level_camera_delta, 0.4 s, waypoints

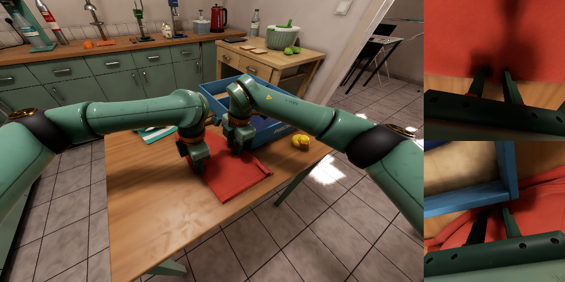R 79 382 337, -1 100 -1, 50 0 -87, 31. L -49 382 268, 1 100 0, 47 0 -88, 31. Base. Head 3 46. Camera 399, 0 72 70, 100 0 0

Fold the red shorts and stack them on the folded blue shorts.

R500502501500500500494 L500502500499500500491 B500500500
